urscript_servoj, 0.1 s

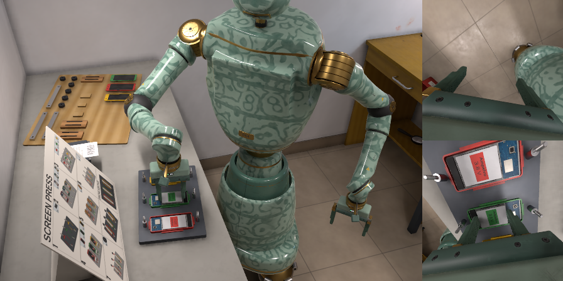R joints 66 18 -60 91 105 -133 71, 513 -82 835, 1 0 -100, 61 -80 1, 59. L joints -41 27 6 98 43 -55 13, 84 407 528, 1 0 -100, 0 -100 0, 110. Torso joints 265. Base. Camera 1240 459 1744, -69 -38 -61, -48 87 0
servoj([1.1586, 0.3088, -1.0543, 1.5815, 1.8291, -2.3210, 1.2426]) # right
rq_move(117) # right
servoj([-0.7177, 0.4701, 0.0979, 1.7054, 0.7548, -0.9598, 0.2197]) # left
rq_move(0) # left
set_torso([0.265])
set_base([0.000, 0.000, 0.0000])

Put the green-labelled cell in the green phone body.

servoj([1.1456, 0.3083, -1.0449, 1.5788, 1.8139, -2.3077, 1.2250]) # right
rq_move(122) # right
set_base([0.000, 0.000, 0.0004])
